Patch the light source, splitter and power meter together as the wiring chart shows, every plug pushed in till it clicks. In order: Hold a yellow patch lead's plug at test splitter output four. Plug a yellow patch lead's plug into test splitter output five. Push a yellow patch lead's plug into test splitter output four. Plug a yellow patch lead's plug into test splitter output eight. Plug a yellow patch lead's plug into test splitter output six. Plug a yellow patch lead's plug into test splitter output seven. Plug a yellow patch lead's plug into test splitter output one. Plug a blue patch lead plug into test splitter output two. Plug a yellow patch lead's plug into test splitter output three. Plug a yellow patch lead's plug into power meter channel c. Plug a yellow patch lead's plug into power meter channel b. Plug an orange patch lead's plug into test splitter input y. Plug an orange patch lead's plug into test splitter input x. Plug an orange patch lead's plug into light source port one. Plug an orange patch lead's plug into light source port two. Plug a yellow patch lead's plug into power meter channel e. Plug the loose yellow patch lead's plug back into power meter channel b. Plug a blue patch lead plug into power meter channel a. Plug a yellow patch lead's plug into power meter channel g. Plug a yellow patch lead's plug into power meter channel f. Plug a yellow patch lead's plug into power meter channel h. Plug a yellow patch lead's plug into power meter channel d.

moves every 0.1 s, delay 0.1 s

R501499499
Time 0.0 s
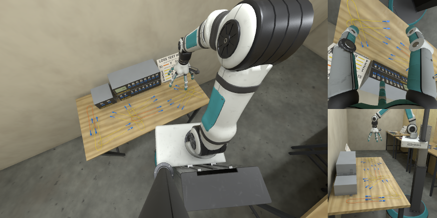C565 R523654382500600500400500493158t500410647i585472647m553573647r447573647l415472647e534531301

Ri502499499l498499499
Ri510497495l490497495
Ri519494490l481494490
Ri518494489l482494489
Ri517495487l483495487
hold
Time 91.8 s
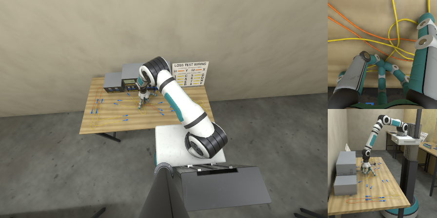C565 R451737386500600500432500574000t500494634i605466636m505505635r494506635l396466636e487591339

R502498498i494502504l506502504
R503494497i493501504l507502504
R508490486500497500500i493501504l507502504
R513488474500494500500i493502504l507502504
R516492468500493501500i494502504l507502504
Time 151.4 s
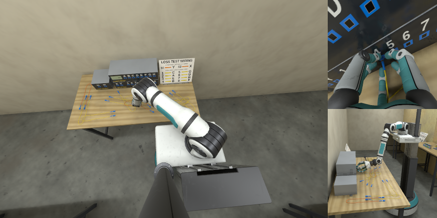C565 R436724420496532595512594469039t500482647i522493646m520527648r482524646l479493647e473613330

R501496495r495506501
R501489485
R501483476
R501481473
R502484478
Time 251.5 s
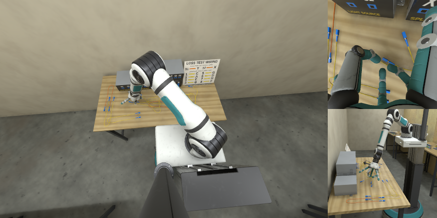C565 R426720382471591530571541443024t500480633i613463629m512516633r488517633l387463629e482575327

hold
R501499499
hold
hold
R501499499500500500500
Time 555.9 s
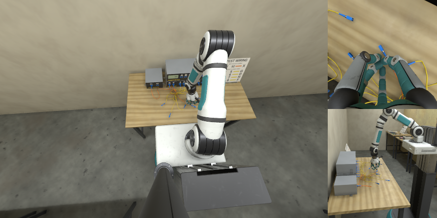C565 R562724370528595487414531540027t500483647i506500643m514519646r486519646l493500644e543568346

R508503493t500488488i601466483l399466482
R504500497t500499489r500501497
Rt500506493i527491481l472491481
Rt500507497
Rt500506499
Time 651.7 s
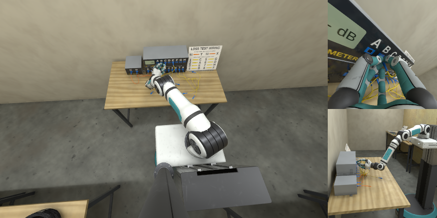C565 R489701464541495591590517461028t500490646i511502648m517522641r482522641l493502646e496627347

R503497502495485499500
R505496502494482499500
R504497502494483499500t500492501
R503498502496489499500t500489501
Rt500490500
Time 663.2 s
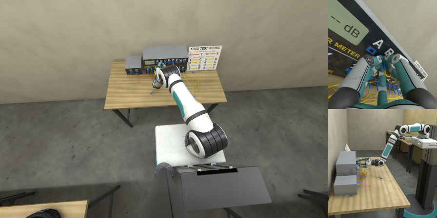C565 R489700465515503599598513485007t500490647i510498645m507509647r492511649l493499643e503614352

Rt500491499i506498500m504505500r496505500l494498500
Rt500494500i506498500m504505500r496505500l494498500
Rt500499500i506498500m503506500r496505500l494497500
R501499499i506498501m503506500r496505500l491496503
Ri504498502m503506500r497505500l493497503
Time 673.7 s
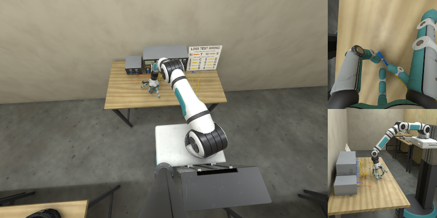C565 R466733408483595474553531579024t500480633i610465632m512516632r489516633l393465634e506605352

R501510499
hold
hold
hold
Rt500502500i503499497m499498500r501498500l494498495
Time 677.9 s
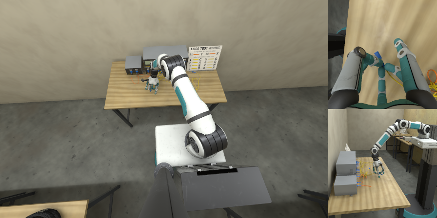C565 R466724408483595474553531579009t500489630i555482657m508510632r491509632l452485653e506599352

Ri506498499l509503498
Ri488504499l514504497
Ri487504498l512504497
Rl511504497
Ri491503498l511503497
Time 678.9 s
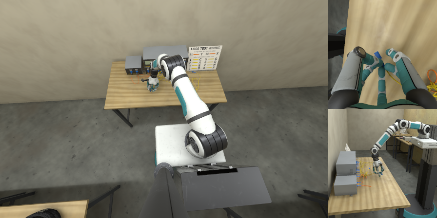C565 R466724408483595474553531579009t500488630i526492653m508510632r491509631l484495646e506599352

Ri496501498
hold
Ri497501498
Ri497501498
Ri497501498
Ri496501497
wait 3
Rt500501506i494502500l506502500
Rt500505504
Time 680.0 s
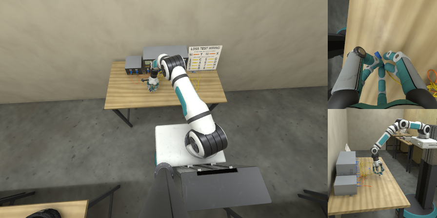C565 R466724408483595474553531579009t500488630i517494648m508510632r491509631l484495646e506599352

Rt500506503i494502499l506502499
Rt500501505i494502498l504502500
Rt500494508i493502498l503501500
Rt500484510i492503497
hold
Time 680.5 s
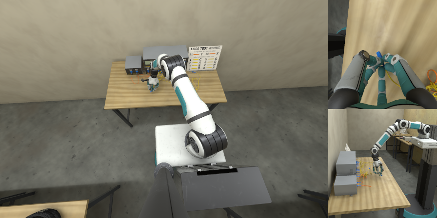C565 R466724408483595474553531579008t500490639i511497648m509510632r491510632l490497648e506599352

Rt500487505i498501498
Rt500496501i497501498l506501497
Ri496501497l508501496
Ri494501496l510501495
Ri493502495l511502494
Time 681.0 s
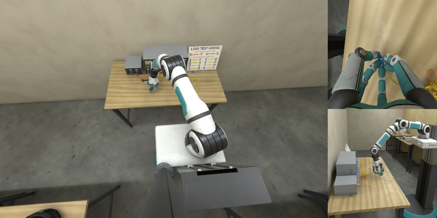C565 R466724408483595474553531579018t500475646i510497648m509509632r491510631l490497648e506599352

Ri490503494m505506502r495506502l512503493
Ri487504492m504507502r496507502l513503492
Ri487503492m506511507r494510507
Ri487501493m505509506r495508506l512501493
Rm503505504r497505504
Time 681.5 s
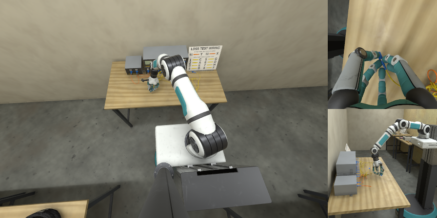C565 R466724408483595474553531579028t500475646i510499646m513516635r487516634l492499647e506599352

Rm502503504r498503504
hold
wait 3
Rt500508500
hold
hold
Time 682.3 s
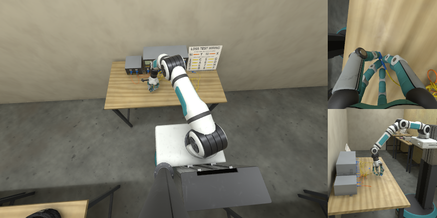C565 R466724408483595474553531579036t500477646i510499647m517522641r484522641l492499647e506599352

hold
Rt500503500
Rt500504500
hold
hold
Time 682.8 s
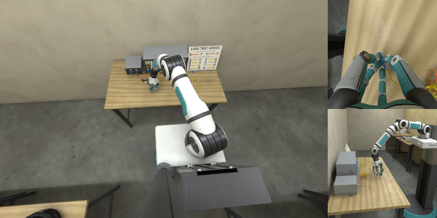C565 R466724408483595474553531579032t500484647i510499647m517522641r484522641l492499647e506599352

hold
R502491502503495501500
R503485505506490502500
R503483505509484504500
R503485504512478504500
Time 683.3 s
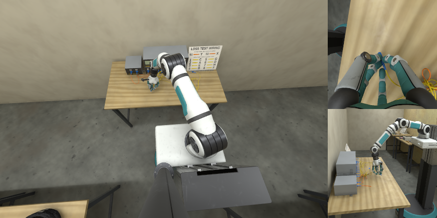C565 R467721409483596477546528584031t500484647i510499647m517522641r484522641l492499647e507595351

R503485505513475504500
R502485505513474503500
R503486505512474502500
R503486505512474501500
R504487507513474501500
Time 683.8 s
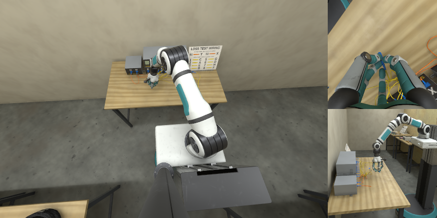C565 R468714413484598492502509600031t500485647i509499646m517522641r484522641l492499647e507584348

R504487508513474500500
R504488508513474499500
R504489508513474499500
R505490509513474498500
R505491510513475497500
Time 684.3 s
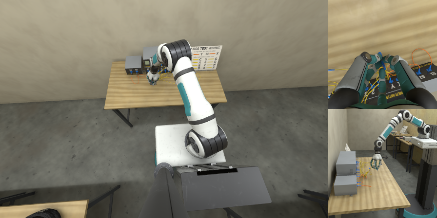C565 R469708418485598508454485588031t500485647i509499646m517522641r484522641l492499647e508576344

R504491511513475497500
R505492511513475496500
R505493511514475495500
R505493511514475494500
R505493511513475493500
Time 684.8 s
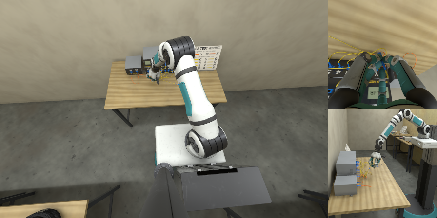C565 R471704425484595525418473550031t500485647i509499646m517522641r484522641l492499647e509571343

R505493512513475492500
R505494512514476492500
R505493511514476491500
R505493511513476490500
R505493512513477490500
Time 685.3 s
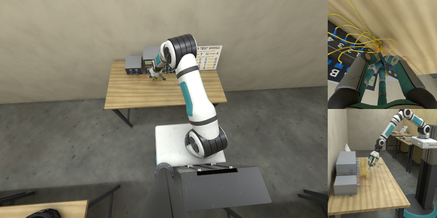C565 R474701432483590540402481501031t500485647i509499646m517522641r484522641l492499647e510570342

R505494512514477490500
R505494512514477489500
R506494511514478488500
R506494511514479487500
R506494512515479486500
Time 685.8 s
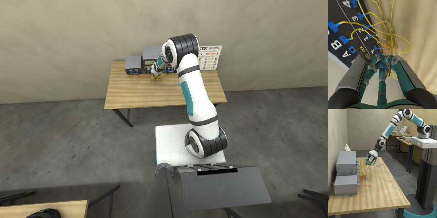C565 R475698440480582554410507457031t500485647i509499646m517522641r484522641l492499647e512569342

R506494513515480485500
R506495513515480485500
R506496513515480485500
R506498512514481484500
R506500512514482483500
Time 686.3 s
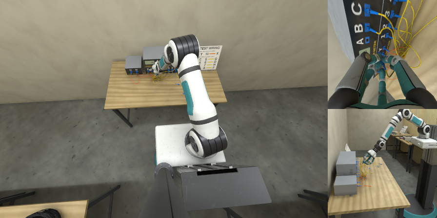C565 R478695447478571567439543433031t500485647i509499646m517522641r484522641l492499647e513571344

R505503512515482483500
R505506512514483484500
R505509513510489488500
R505509513507495494500
R504506507503498498500
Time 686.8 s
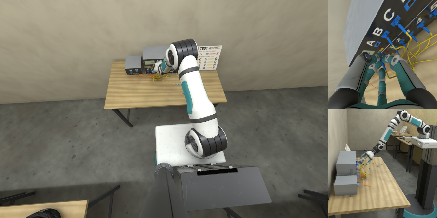C565 R480698455476561575477572434031t500485647i509499646m517522641r484522641l492499647e514578348

hold
hold
hold
R500498506502499497500
R499498512503498495500
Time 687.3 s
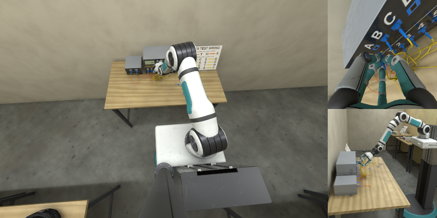C565 R481699457476560576480574436031t500485647i509499646m517522641r484522641l492499647e515581349

R500499510
R501498506
R501498503
R501498503501500500500
R500499502506501500500
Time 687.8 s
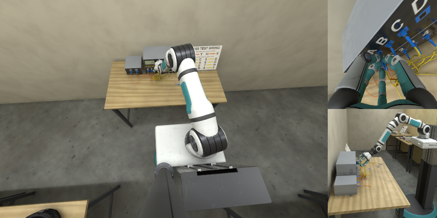C565 R481699462477559578484576437031t500485647i509500646m517522641r484522641l492500646e514584350

R500500502511503501500
R500500502514504502500
R501499502515504502500
R501499502516504501500t500498500
R500499503515504501500
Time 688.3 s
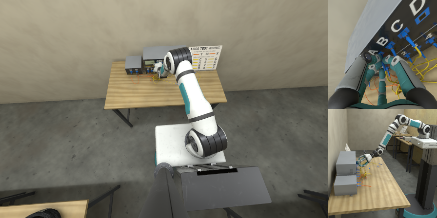C565 R480700463480543588481586453030t500486647i509502646m517522641r484522641l492501646e512589351

R500498503509502501500
R501497502504501501500i488497494
hold
hold
Rt500508500m496495501r504495501
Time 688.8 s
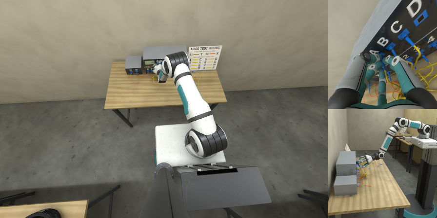C565 R481700463484531594479591466032t500484647i509502646m517522641r484522641l492501646e510594352

hold
Rm496495501r504495501
Rt500506499m496495501r504495501
Rt500508497i488496494m496495500r504495500
Rt500509495m496495500r504495500
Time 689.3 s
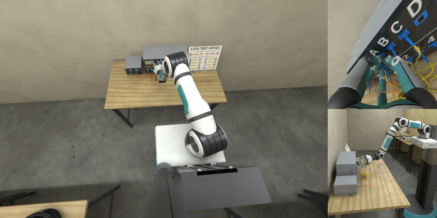C565 R481699463484531594479592466019t500490648i509503646m512517643r488517643l492502646e510594352

Rt500510493m496495500r504495500
hold
hold
R501498504
R500497506
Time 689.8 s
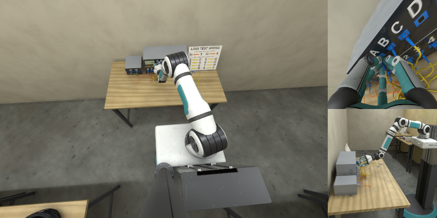C565 R481699463484531594479592466012t500492646i509503646m509515645r491514645l492501646e510594352

R500497508t500500501m498494500r503494500
R500497509
hold
R501496508t500502499m498493500r502494500
Rt500505497r502494499
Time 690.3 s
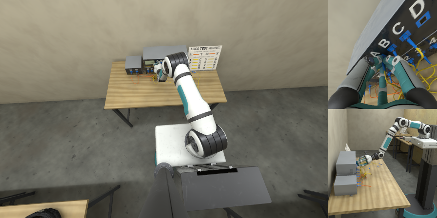C565 R480699465484531594479592466012t500490648i509502645m508515647r493513647l492500646e510595353

Rt500506495r502494499
hold
R501498500
R501498497
R501498497500500500500
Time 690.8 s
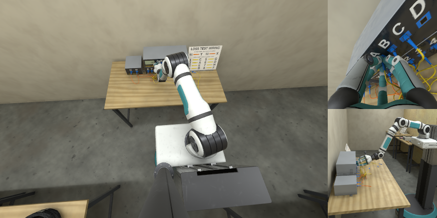C565 R480699465484531594479592466010t500491646i509501646m508513649r493512649l492499646e510595352

hold
hold
Rt500491499i506498501m505504500r495504500l494498501
hold
Rt500491499i506498500m505504500r495505500l494499501
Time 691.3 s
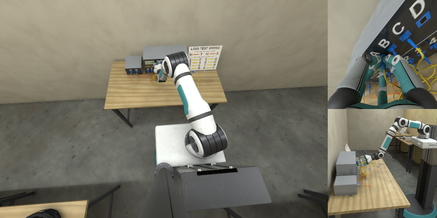C565 R480699464484531594479592466015t500487645i511500646m510515649r491513648l490498646e510594352

Rt500495501i506499500m504505500r496505500l494499500
Rt500499501i507499500m504505500r496505500l494498500
Rt500501501i507500500m504505500r496505500l494498500
Rt500502500i507500500m504505499r496505499l494498500
Ri507501500m504505499r497505499
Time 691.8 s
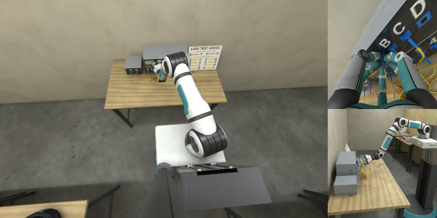C565 R480699464484531594479592466031t500481646i516498644m516521649r485520648l481496647e510594352

Ri509501501m503505499r497505499
Ri513501504m503505499r497505499
Ri514500505m503505498r496506499
Rm504505499r495507500
Ri509502503m503504500
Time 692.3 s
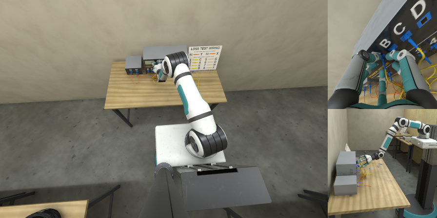C565 R480699464484531594479592466042t500482646i524496646m520528646r480527646l478495647e510594352

R503499496i504503502
R505492486i501504502r499501500
R507484475i496505500
R507479470i491503498
R507479470i495497498l500499500
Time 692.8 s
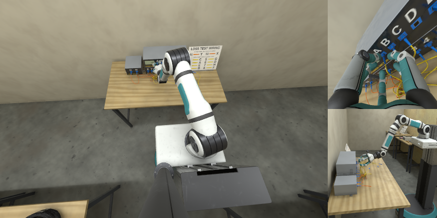C565 R482694457484531594479592466048t500482646i524500648m523531647r477531647l478495647e510588350

R507480471t500500501i499494499
R507482471499500500500
R506489469495500500500i502496500l500499500
R504495468490500500500
R503497467488500499500
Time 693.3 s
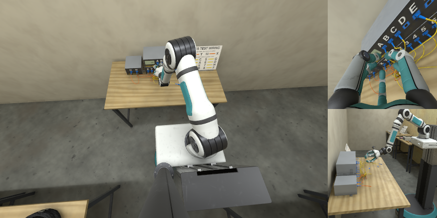C565 R485687441484536592479590461048t500482647i521494646m523531647r477531647l478494647e511573344

R503497467488500499500
R503498467488500499500
R503498470488500500500
R502499482493500500500
R501499494
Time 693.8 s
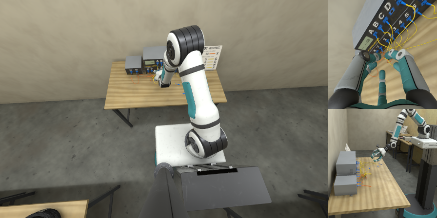C565 R486687424484555582480579443048t500482647i521493646m523531647r477531647l479493647e512559335

hold
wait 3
R502498499
hold
hold
R501499498499500501500t500497500i505498503m502503500r498503500l495498502
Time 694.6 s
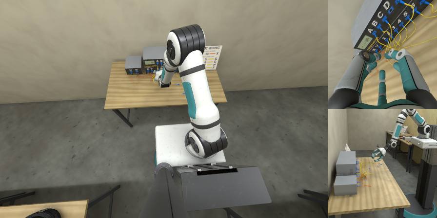C565 R486687424484556582480579442048t500482647i521493646m523531647r477531647l479493647e512558334

R498502491496502503500t500479496i567478499m501501495r499501495l433478499
R495504484492503507500t500482491i590470482m498498491r502498491l410470482
R493505480486507513500t500492488m496494489r504494489
R493506479482511517500t500503490m495493491r505493491
R492506479480514518500t500507494m494492494r506492494
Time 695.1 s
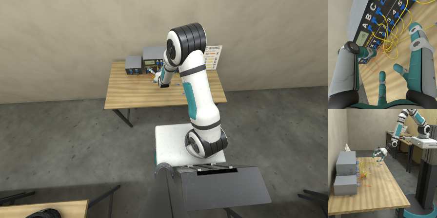C565 R484689418482563575468569435055t500465638i601467639m521529638r479529638l399467639e512556332

R492506479479515516500t500506498m494492498r506492498
R492506479479516515500m496495499r504495499
R492506479479517513500t500504500m497496500r503496500l499500499
R492506480480517510500t500505500m497496500r503496500
R492505480481517508500t500506500
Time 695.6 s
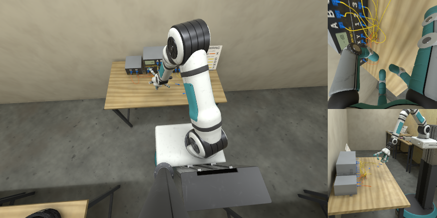C565 R478694405480584551430524433032t500475633i612463629m514519633r486519633l388463629e512552328

R493505483484515506500t500505498i499501501m498497498r502497498l501501501
R495503487488512503500t500501500i501500500m499499500r501499500l499500500
R496503488490511501500t500501500
R496502489491510501500
R496503488490512500500
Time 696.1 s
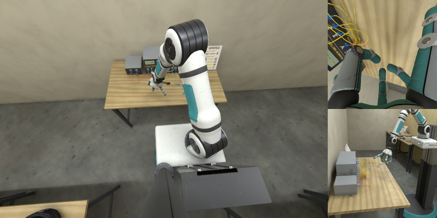C565 R475697398483592534415503448024t500480633i613463629m512516633r489516633l387463629e510552328

R493506483487517499500
R491507479484521497500
R490508476484524495500
R489508475485525492500
R489509475487525489500
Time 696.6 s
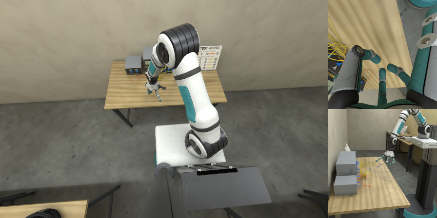C565 R471700388495599514402498480024t500480633i613463629m511516633r489516633l387463629e504555328

R489509475490525486500
R489509475493524484500
R489508475496522483500
R491508477498514487500
R493507480499505492500
